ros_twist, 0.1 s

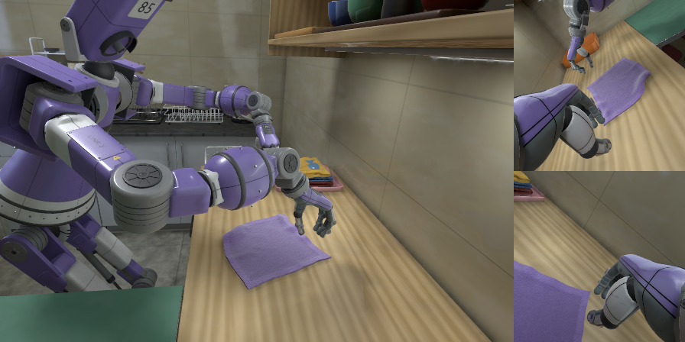R 635 -185 103, 0 0 -100, 97 25 0, 28, tips 15 25 125, 21 68 125, 4 69 125, -13 69 122. L 537 133 153, 0 0 -100, -32 95 0, 27, tips 15 -26 124, 21 -68 126, 4 -68 125, -12 -68 122. Base. Camera 451 -825 528, 6 92 -38, 100 -5 4

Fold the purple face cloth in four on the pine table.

right_twist: {linear: {x: 0.004, y: -0.015, z: -0.001}, angular: {x: 0.00, y: 0.00, z: 0.00}}
right_gripper: {position: 0.029}
right_thumb: {thumb_x: 0.000, thumb_y: 0.000, thumb_z: 0.000}
right_index: {index_x: 0.000, index_y: 0.000, index_z: 0.000}
right_middle: {middle_x: 0.000, middle_y: 0.000, middle_z: 0.000}
right_ring: {ring_x: 0.000, ring_y: 0.000, ring_z: 0.000}
left_twist: {linear: {x: 0.000, y: 0.000, z: 0.000}, angular: {x: 0.00, y: 0.00, z: 0.00}}
left_gripper: {position: 0.027}
left_thumb: {thumb_x: 0.000, thumb_y: 0.000, thumb_z: 0.000}
left_index: {index_x: 0.000, index_y: 0.000, index_z: 0.000}
left_middle: {middle_x: 0.000, middle_y: 0.000, middle_z: 0.000}
left_ring: {ring_x: 0.000, ring_y: 0.000, ring_z: 0.000}
cmd_vel: {linear: {x: 0.000, y: 0.000}, angular: {z: 0.00}}
